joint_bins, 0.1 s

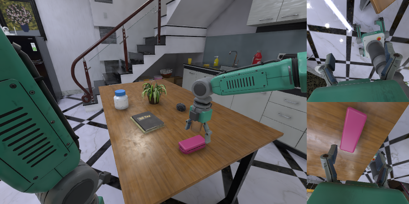R joints 119 20 48 81 -55 -68 101, 585 -194 894, -1 0 -100, -84 -54 1, 95. L joints 156 -14 28 142 -2 -10 33, 270 141 833, 0 0 -100, 0 -100 0, 116. Torso joints 218. Base. Head 0 24. Camera 136 -2 1256, 91 0 -41, 0 -100 0

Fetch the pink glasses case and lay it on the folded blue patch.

126 126 128 123 129 128 130 210 128 128 128 128 128 128 128 255 128 128 128 128 128 128
